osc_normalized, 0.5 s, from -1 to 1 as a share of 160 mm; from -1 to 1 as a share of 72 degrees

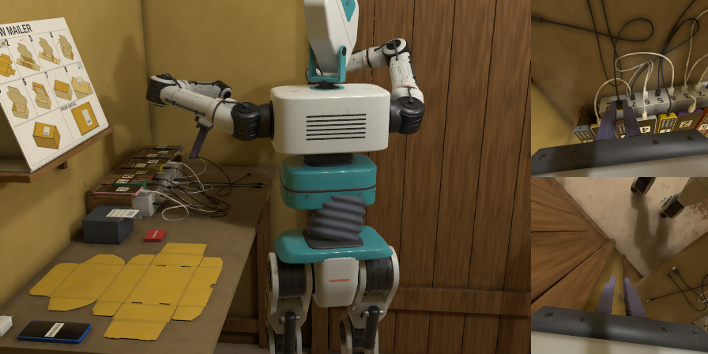R 511 -20 153, 17 8 -98, -44 90 0, 20. L 478 406 123, 11 41 -91, -97 25 0, 15. Base. Camera -1630 354 703, 95 -9 -31, -10 -99 -2

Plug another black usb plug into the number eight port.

[0.000, 0.000, 0.000, 0.000, 0.000, 0.000, 0.69, 0.038, 0.174, -0.416, -0.003, 0.002, 0.012, 1.00, 0.000, 0.000, 0.000]
